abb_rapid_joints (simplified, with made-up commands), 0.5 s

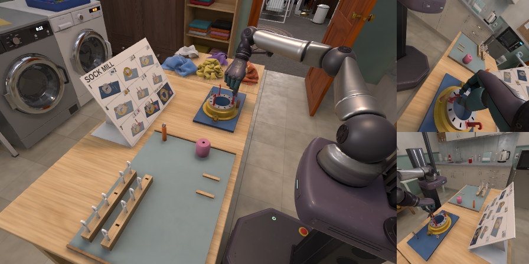R joints 77 83 85 63 -42 98 -101, 462 -304 128, 0 5 -100, 1 100 5, 0, tips 16 38 125, 16 57 125, 7 45 62, -10 43 56, -22 42 51. Torso joints 618. Base. Camera 286 516 624, 28 -69 -67, -90 -43 7
MoveAbsJ [77.4,82.8,85.0,63.4,-42.5,97.8,-101.5], v10, fine, tool0;
g_MoveTo 0.0;
Set_thumb [15.7,37.5,124.6];
Set_index [16.3,57.3,125.4];
Set_middle [6.7,45.4,62.4];
Set_ring [-9.8,42.8,55.5];
Set_little [-21.8,42.2,50.9];
Set_torso [618.3];
Set_base [0.0,0.0,0.0];

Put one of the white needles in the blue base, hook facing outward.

MoveAbsJ [77.2,77.8,89.0,70.5,-38.6,96.3,-92.6], v150, fine, tool0;
g_MoveTo 4.9;
Set_thumb [15.6,32.2,124.7];
Set_index [16.1,60.4,125.5];
Set_middle [6.8,42.8,69.5];
Set_ring [-9.7,40.7,64.9];
Set_little [-21.0,39.6,57.9];
